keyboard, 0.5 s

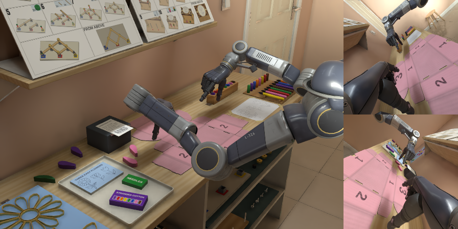R 167 630 1433, -29 95 -10, -65 -28 -70, 72, tips 15 -12 123, 16 106 124, 7 43 74, -10 40 66, -21 38 60. L -17 629 1190, 2 95 31, -50 27 -82, 72, tips 15 12 123, 16 -106 124, 6 -44 74, -10 -40 66, -21 -38 60. Base. Camera 727, 1 44 90, 100 -2 0

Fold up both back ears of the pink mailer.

R> a2 f9 w1 x22 thumb 0 15 1 index 0 -18 -2 L> a3 f9 w1 x22 thumb 0 -15 1 index 0 18 -2
